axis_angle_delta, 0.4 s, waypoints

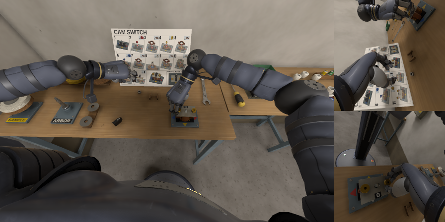R 438 41 941, 0 -1 -100, -88 47 0, 12, tips 13 34 123, 24 63 125, 6 60 123, -10 40 60, -21 40 55. L 498 300 1012, 57 10 -82, -40 90 -16, 29, tips 15 -24 125, 24 -68 125, 7 -69 125, -10 -40 66, -21 -39 59. Head 14 56. Camera 119 17 1394, 54 13 -83, 24 -97 0

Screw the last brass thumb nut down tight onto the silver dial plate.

right position: 0.0 -0.2 0.0; rotation: 0.01 -0.01 -1.00 49.5; gripper: 0.0; thumb: 0.5 1.9 -0.7; index: -0.2 -1.2 -0.4; middle: 0.0 -0.7 -0.2; ring: 0.0 0.1 -0.3; little: 0.0 0.1 -0.3
left position: 0.0 0.0 0.0; gripper: 2.9; thumb: 0.0 0.0 0.0; index: -0.1 -0.1 0.0; middle: 0.0 0.0 0.1; ring: 0.0 0.0 0.0; little: 0.0 0.0 0.0
head: -0.1 0.0
